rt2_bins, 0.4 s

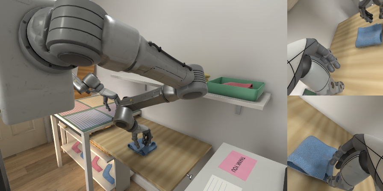R 487 -29 796, 9 -1 -100, 99 -7 9, 25, tips 15 30 135, 25 71 135, 6 71 135, -12 72 132. L 523 266 901, 18 0 -98, -62 78 -11, 31, tips 15 -27 134, 25 -75 136, 7 -75 135, -12 -75 131. Base. Camera -69 -563 1299, 70 66 -29, 69 -72 2

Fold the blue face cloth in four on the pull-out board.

0 128 148 112 128 126 133 194 128 128 128 128 128 128 128 128 128 128 128 128 135 155 135 122 128 161 178 128 128 128 128 128 128 128 128 128 128 128 128 128 128 128
